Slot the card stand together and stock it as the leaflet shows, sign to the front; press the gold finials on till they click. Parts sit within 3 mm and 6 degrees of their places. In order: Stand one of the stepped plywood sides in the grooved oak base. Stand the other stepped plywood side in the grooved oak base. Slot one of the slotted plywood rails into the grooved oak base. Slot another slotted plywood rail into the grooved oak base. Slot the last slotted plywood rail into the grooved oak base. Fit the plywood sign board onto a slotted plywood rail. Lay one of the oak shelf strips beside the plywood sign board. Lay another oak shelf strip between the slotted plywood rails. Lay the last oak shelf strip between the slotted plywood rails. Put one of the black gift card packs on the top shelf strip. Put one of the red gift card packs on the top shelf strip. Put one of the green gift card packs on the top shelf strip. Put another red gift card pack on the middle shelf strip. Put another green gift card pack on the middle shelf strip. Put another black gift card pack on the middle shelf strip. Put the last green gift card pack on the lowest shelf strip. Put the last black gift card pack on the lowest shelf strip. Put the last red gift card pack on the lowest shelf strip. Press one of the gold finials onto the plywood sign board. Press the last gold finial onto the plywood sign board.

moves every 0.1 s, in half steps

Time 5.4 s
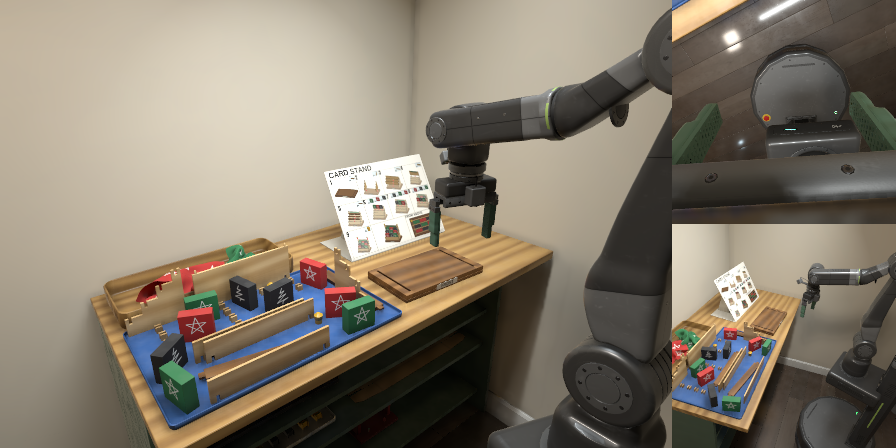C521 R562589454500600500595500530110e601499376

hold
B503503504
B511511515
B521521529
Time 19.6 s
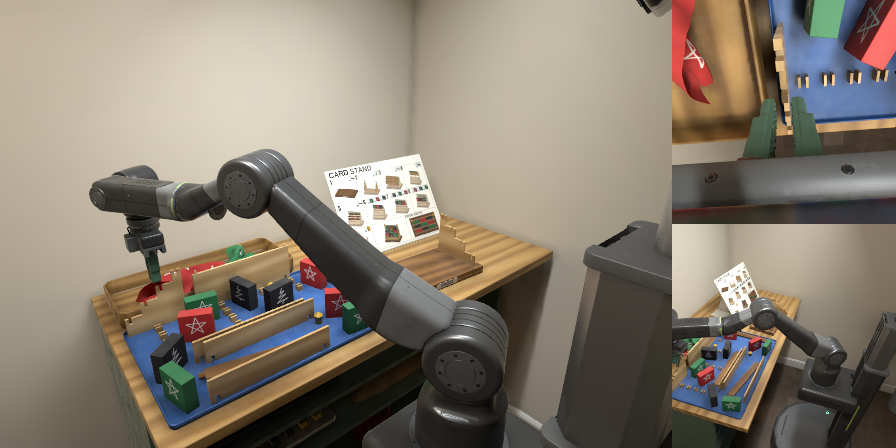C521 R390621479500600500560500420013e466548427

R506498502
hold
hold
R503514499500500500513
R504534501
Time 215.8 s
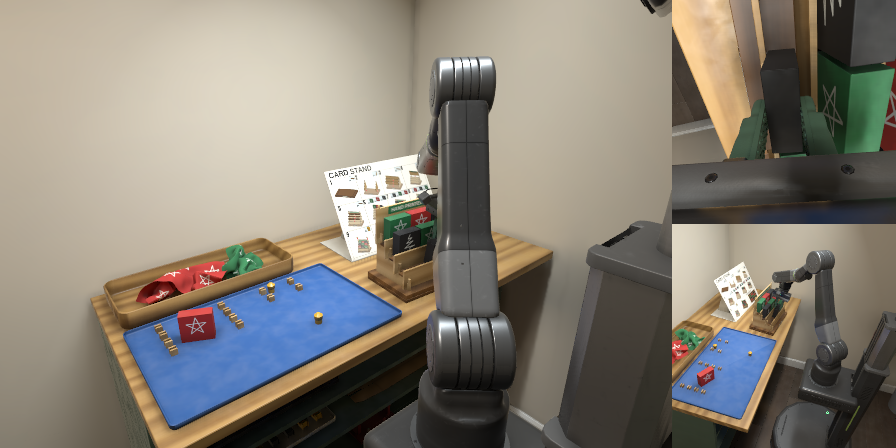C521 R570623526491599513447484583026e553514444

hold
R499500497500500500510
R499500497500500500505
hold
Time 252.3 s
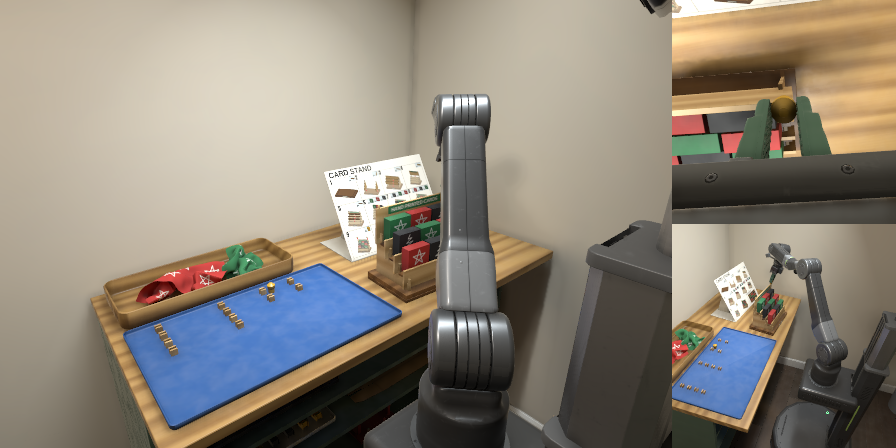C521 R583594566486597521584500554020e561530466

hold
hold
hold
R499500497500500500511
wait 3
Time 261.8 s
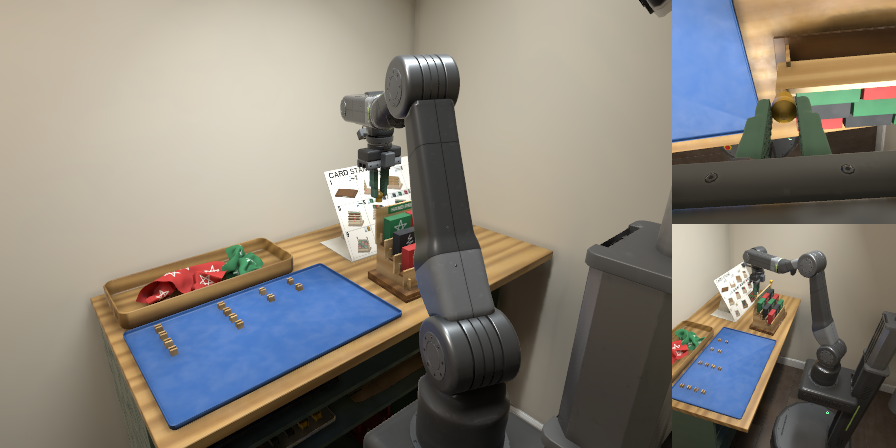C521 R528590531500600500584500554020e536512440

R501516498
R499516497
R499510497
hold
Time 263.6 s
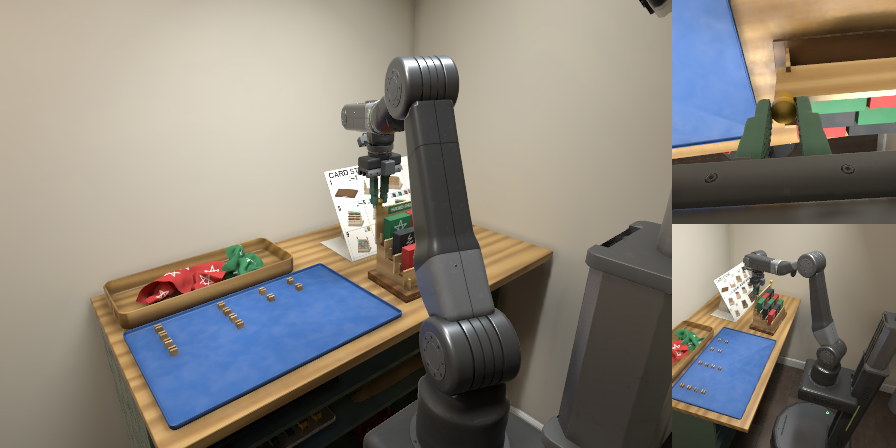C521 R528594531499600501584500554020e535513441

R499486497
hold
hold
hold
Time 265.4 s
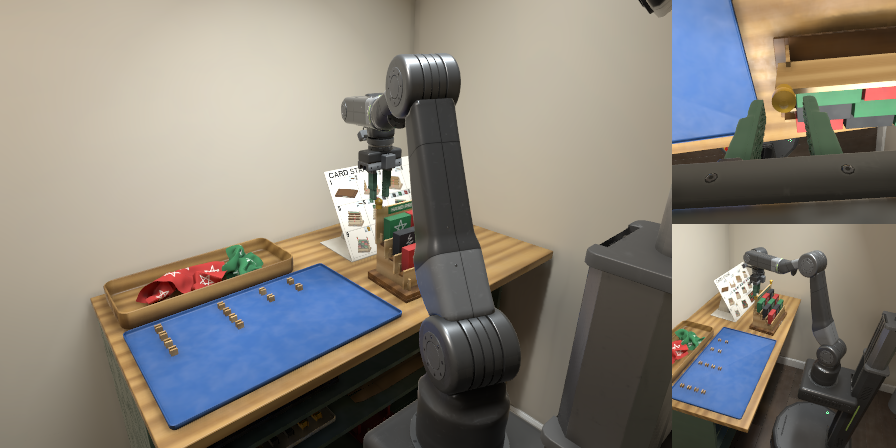C521 R528589529500600501584500554031e536511438

R517472384
R521476367
R520480369
R518482375
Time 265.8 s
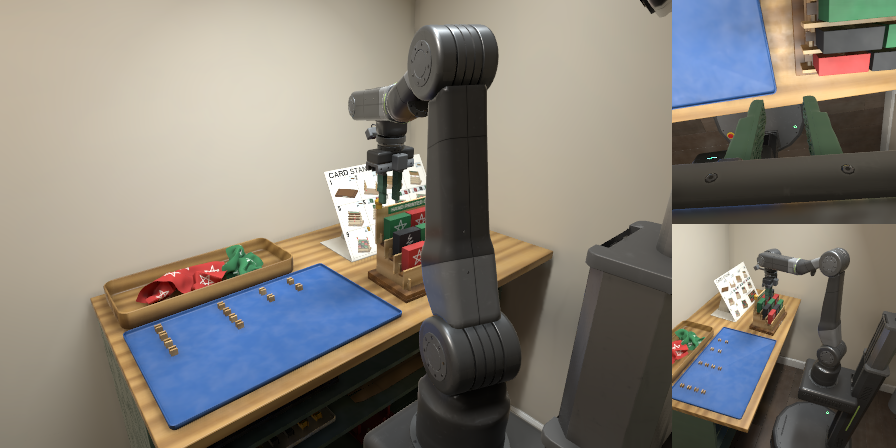C521 R532584503499600501584500554031e542502413

R515484397
R511490428
R507496461
R503498485
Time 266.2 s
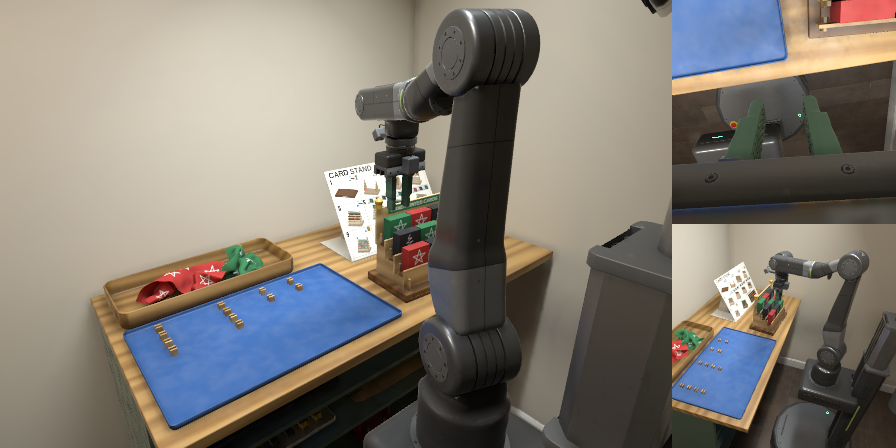C521 R535582487499600501584500554031e547500398

hold
hold
hold
hold
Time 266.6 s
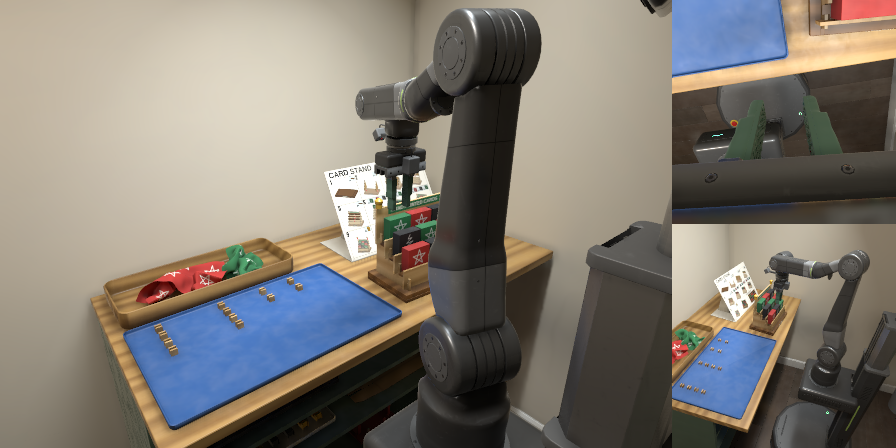C521 R535582487499600501584500554031e547499397

hold
R500500500
hold
hold
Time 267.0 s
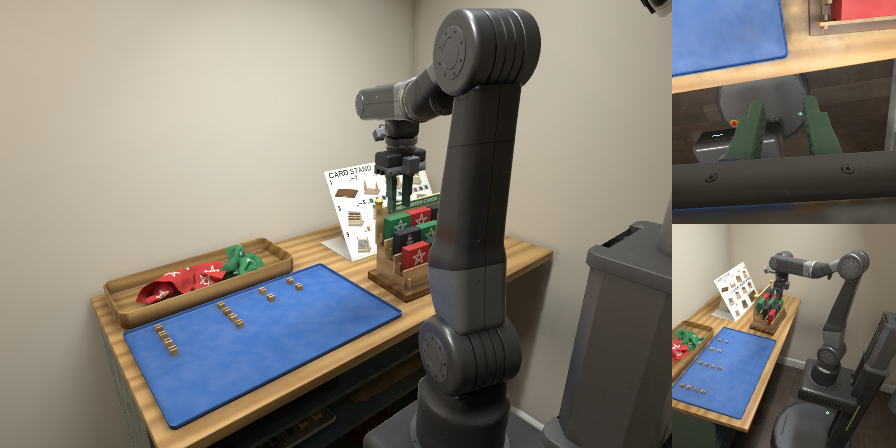C521 R535582487500600501584500554031e547500398

R498500499
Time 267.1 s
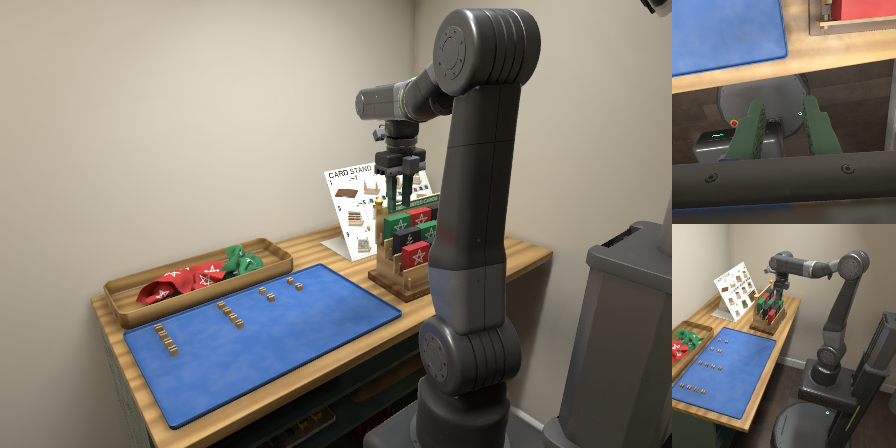C521 R535582487500600501584500554031e547500398

done
